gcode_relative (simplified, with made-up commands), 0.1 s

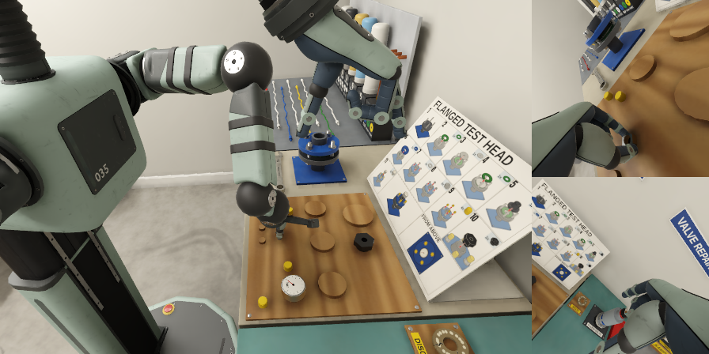R 509 -106 427, -1 0 -100, 100 1 -1, 61, tips 13 -11 103, 13 89 104, 5 37 62, -9 34 56. L 398 129 12, 0 0 -100, 13 -99 0, 6, tips 13 -26 104, 13 -52 105, 6 -37 56, -8 -34 51. Base. Camera 464 -390 573, -14 79 -59, 99 13 -6

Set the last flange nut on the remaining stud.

T1 G91 G1 X0.0 Y0.0 Z0.0 A0.0 B0.0 C0.0 S60.6
T2 G91 G1 X0.0 Y-0.2 Z2.0 A0.0 B0.0 C0.0 S0.0
